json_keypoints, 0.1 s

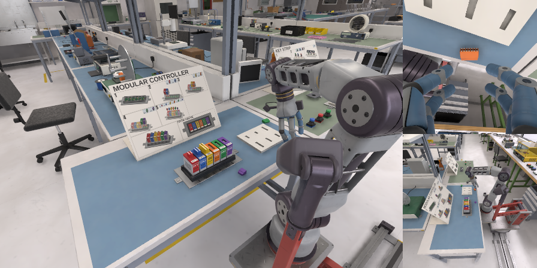R 478 -158 70, -35 -12 -93, 34 -94 0, 51, tips 18 -33 147, 18 33 147, -18 33 147, -18 -33 147. Base. Camera 137 493 520, 69 -46 -55, -57 -82 -4
{"arm": {"points": [519.8, -143.2, 180.9, 465.6, -124.8, 69.7, 489.6, -191.3, 69.4], "thumb": [18.2, -33.4, 146.7], "index": [18.4, 33.2, 146.5], "middle": [-18.4, 33.2, 146.7], "ring": [-18.4, -33.3, 146.5]}, "base": [0.0, 0.0, 0.000]}

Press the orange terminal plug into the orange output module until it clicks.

{"arm": {"points": [519.3, -143.2, 174.4, 465.1, -125.0, 63.2, 489.1, -191.3, 62.9], "thumb": [18.2, -33.8, 146.9], "index": [18.4, 33.9, 146.7], "middle": [-18.4, 33.2, 146.8], "ring": [-18.4, -34.0, 146.7]}, "base": [0.0, 0.1, 0.000]}
